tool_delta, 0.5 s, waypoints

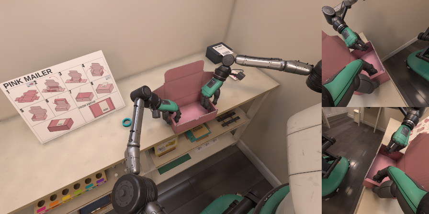R 221 627 506, 24 95 -20, -92 16 -36, 4, tips 13 45 124, 24 63 124, 6 65 124, -10 44 56, -22 41 51. L 19 631 423, 7 99 -15, -92 0 -40, 4, tips 14 -40 124, 22 -59 123, 6 -60 122, -10 -43 55, -22 -42 51. Base. Camera 678, -4 77 63, 100 5 0

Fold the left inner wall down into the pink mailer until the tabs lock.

R500502500500500500496t504528486i498490497m500492497r500499501l501500501 L497497516478522494496t505473487i499507497m500505499r500500501l501500500 B500500500
